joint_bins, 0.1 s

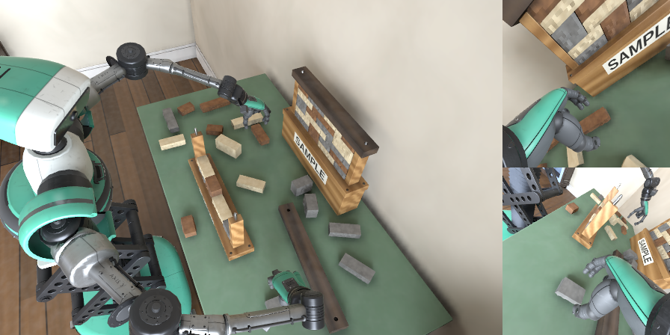R joints 102 69 -112 60 137 -83 -106, 475 -467 878, 0 -1 -100, 3 100 -1, 65, tips 14 7 124, 24 86 126, 6 86 126, -10 41 66, -21 39 60. L joints 105 33 -108 74 71 -52 53, 681 161 919, 0 0 -100, -100 -2 0, 65, tips 15 -7 125, 24 -87 126, 6 -87 125, -10 -40 66, -21 -39 59. Torso joints 237. Base. Camera 277 -719 1837, 25 58 -78, 92 -40 0

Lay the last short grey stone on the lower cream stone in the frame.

128 128 128 128 128 128 128 172 128 128 128 128 128 128 128 128 128 128 128 128 128 128 128 122 125 129 114 132 135 117 173 128 128 128 128 128 128 128 128 128 128 128 128 128 128 128 128 128 128 128
